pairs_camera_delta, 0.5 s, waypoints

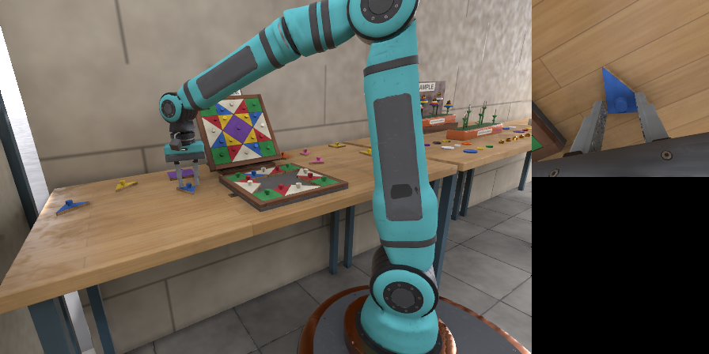R -237 15 857, 4 95 30, -96 12 -24, 36. Camera 286, -4 -95 -29

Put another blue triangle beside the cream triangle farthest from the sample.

position x=+0 y=+5 z=+1 rotation rx=+0.0 ry=+0.5 rz=+0.1 grip=-24
